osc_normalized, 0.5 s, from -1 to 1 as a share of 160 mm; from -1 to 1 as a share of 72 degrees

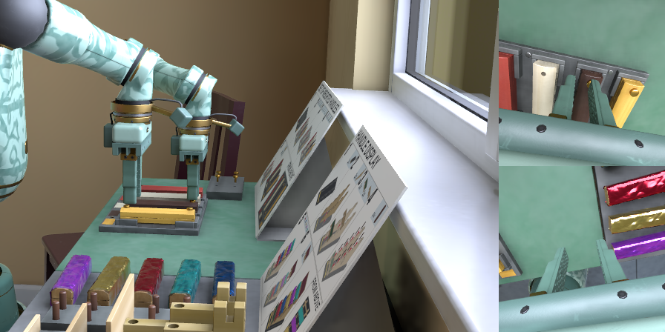R 339 -328 126, 0 0 -100, -23 -97 0, 39. L 480 -65 59, 0 -1 -100, -24 -97 1, 19. Camera 235 -1672 460, 21 95 -21, 98 -21 4

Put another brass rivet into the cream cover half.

[0.003, -0.001, -0.001, 0.000, 0.000, 0.000, 0.29, 0.112, 0.204, 0.081, 0.002, 0.006, 0.000, 0.60]
